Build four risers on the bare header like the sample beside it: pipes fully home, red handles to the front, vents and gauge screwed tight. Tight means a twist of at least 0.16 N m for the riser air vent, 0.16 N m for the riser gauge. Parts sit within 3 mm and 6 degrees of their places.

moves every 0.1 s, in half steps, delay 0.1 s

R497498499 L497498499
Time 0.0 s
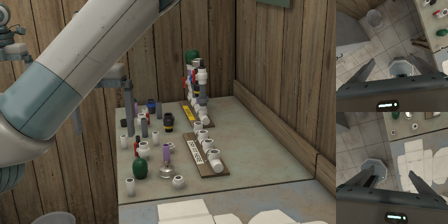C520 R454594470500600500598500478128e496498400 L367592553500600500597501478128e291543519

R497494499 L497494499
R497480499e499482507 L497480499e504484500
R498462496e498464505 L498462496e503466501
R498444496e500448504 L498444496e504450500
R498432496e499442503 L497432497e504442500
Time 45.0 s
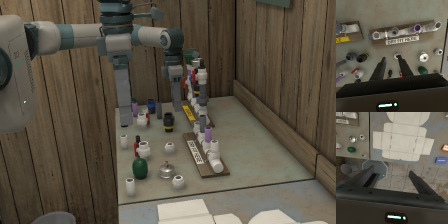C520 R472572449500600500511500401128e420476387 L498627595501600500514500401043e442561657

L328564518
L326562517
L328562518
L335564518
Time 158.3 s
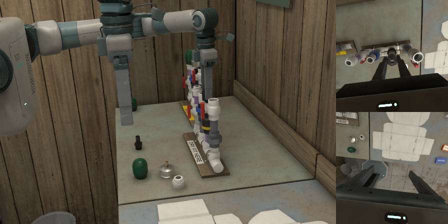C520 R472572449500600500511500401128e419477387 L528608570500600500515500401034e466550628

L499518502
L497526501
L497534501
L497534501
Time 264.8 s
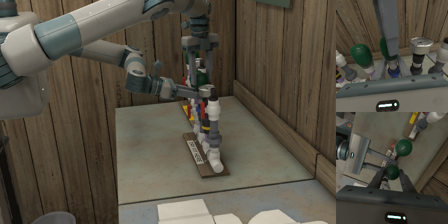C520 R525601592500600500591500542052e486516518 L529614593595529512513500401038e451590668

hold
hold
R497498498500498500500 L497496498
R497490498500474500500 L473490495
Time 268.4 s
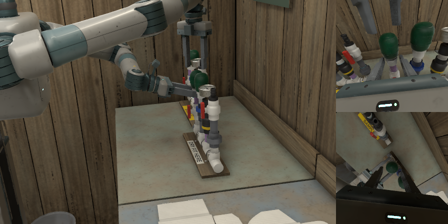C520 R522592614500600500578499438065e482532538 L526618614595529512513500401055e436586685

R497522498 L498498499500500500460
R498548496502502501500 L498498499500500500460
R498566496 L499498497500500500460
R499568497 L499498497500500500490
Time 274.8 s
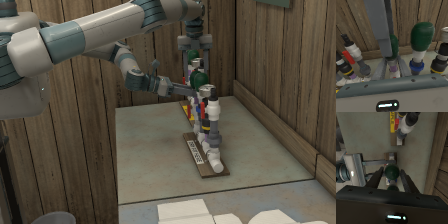C520 R522605614500600500600500503062e481529539 L526618614595529512513500401038e436586685

R498498496500356500500
R498498496500354500500
R498498496500352500500
R498498496500352500500
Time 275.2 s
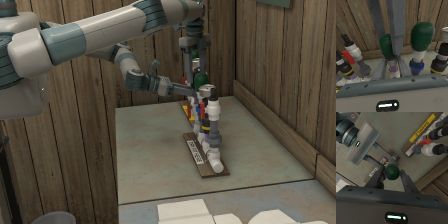C520 R522605614500600500568500574062e482531538 L526618614595529512513500401038e436586686

R497498498500352500500
R497498498501352498500
R497498498501352498500
R498498496501352498500
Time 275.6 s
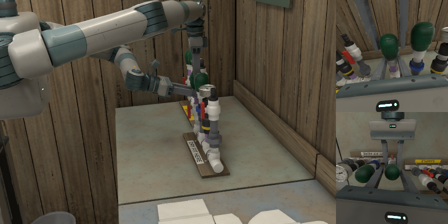C520 R522605614500600500490500599062e482533538 L526618614595529512513500401038e436586685

R498498496498354499500
R498498496498354499500
R497498498500354500500
R497498498500352500500
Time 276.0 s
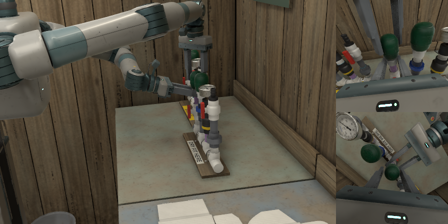C520 R522605614500600500419500559062e483535537 L526618614595529512513500401038e436586685

R498498496500352500500
R498498496500352500500
R498498496500352500500
R497498498500352500500
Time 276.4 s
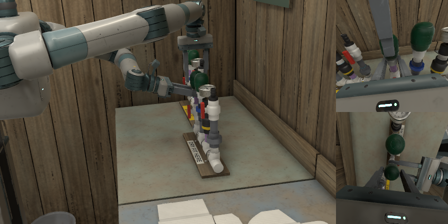C520 R522605614500600500402500479062e483536537 L526618614595529512513500401038e436586685

R497498498500352500500
R498498496500354500500
R498498496500354500500
R498498496500354500500
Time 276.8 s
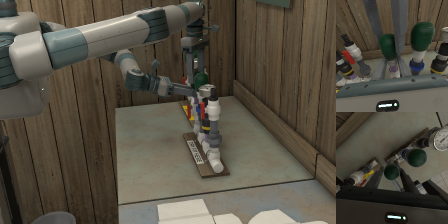C520 R522605614500600500451500413062e483538537 L526618614595529512513500401038e436586685

R498498496500352500500
R499498497500352500500
R498498499501352498500
R497498498501374498500
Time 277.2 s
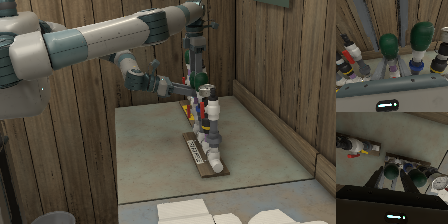C520 R522605614500600500532500405062e483539537 L526618614595529512513500401038e436586685

R497498498501418498500
R498498496500460500500
hold
hold
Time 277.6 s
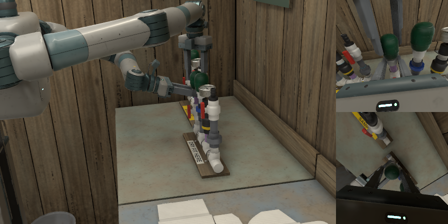C520 R522605614500600500577500436062e484539537 L526618614595529512513500401038e436586685

hold
R497498498500500500460
R498498496500500500460
R498498496500500500490
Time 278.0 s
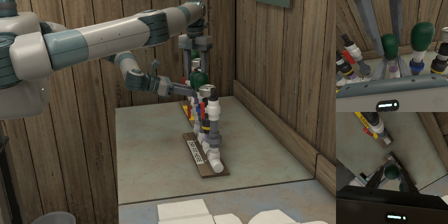C520 R522605614500600500578500438053e484539537 L526618614595529512513500401038e436586686

R498498496500500500490
R498498496500506500490
R498498496500542500500
R498498496500588500500
R498498496500624500500
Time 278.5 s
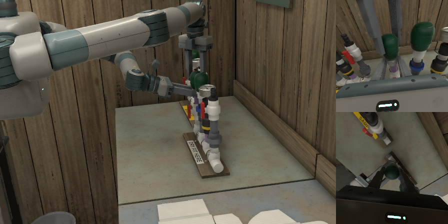C520 R522605614499600500574501433052e483539537 L526618614595529512513500401038e436586686

R498498496500640500500
R498498496500646500500
R498498496500648500500
R498498496500648500500
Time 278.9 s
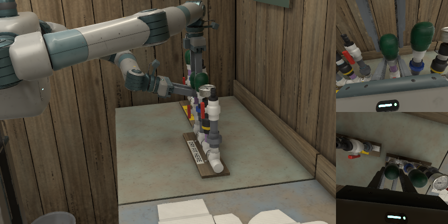C520 R522605614500600500510500401052e484539537 L526618614595529512513500401038e436586686

R498498496500648500500e495492508
R496498495500648500500
R496498495500648500500
R496498495500648500500
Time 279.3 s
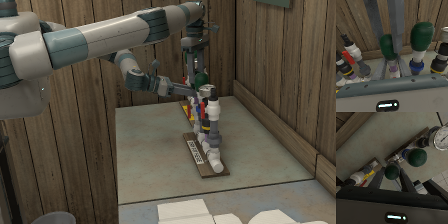C520 R522605614500600500432500426052e483537537 L526618614595529512513500401038e436586685

R498498496499648502500
R498498496499646502500
R496498495500646500500
R496498495500648500500
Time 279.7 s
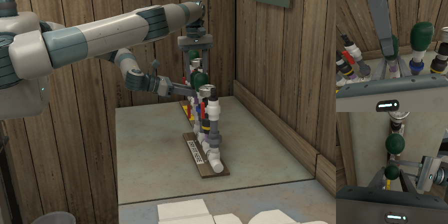C520 R522605614500600500400500501052e483536538 L526618614595529512513500401038e436586685

R496498495502648501500
R496498495502648501500
R496498495502648501500
R495498497500648500500
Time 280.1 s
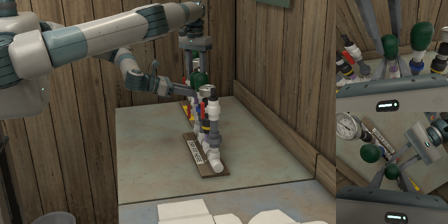C520 R522605614500600500434500575052e483535537 L526618614595529512513501401038e436586685

R495498497502648501500
R495498497502648501500
R495498497502646501500
R497498498502646501500e492488514
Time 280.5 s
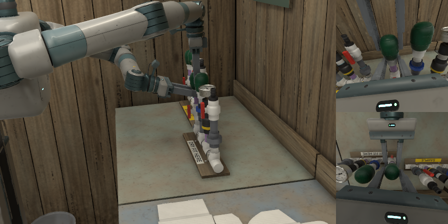C520 R522605614501600500513500599052e483534537 L526618614595529512513500401038e436586685

R497498498499648502500
R497498498500648500500
R497498498500648500500
R496498495500646500500
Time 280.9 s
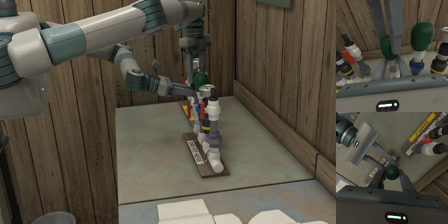C520 R522606614500600500582500557052e482531539 L526618614595529512513500401038e436586686

R498498496502618501500
R498498496500574500500
hold
hold
